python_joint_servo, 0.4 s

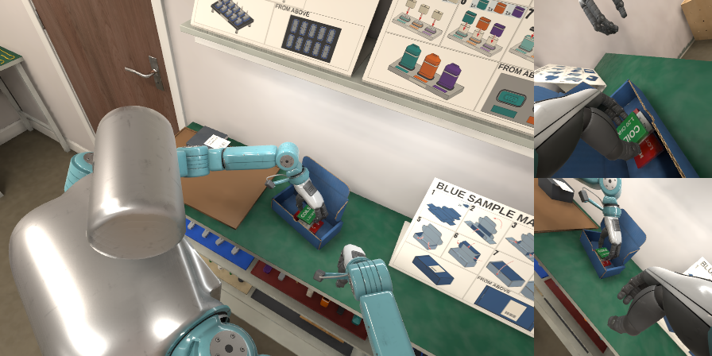R joints 75 71 -69 129 70 -61 32, 433 -224 972, -7 5 -100, 87 49 -4, 35, tips 15 22 124, 21 72 126, 4 72 125. L joints 66 12 -57 70 70 -67 -39, 562 -3 877, 9 1 -100, -17 99 -1, 45, tips 14 -14 125, 21 -75 125, 4 -74 126. Torso joints 292. Base. Camera 37 -357 1741, 45 48 -75, 76 -65 3
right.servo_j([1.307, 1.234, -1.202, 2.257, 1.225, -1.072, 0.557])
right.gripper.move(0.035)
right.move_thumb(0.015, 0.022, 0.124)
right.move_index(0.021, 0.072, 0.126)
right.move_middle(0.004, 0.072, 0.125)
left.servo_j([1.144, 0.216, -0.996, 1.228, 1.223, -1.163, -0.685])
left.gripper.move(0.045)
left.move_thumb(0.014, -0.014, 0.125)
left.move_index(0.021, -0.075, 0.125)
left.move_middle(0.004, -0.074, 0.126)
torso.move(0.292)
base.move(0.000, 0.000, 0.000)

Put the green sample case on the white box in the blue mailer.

right.move_middle(0.004, 0.072, 0.126)
left.servo_j([1.129, 0.212, -1.000, 1.213, 1.216, -1.144, -0.701])
left.gripper.move(0.040)
left.move_thumb(0.014, -0.013, 0.125)
left.move_index(0.021, -0.074, 0.125)
left.move_middle(0.004, -0.073, 0.126)
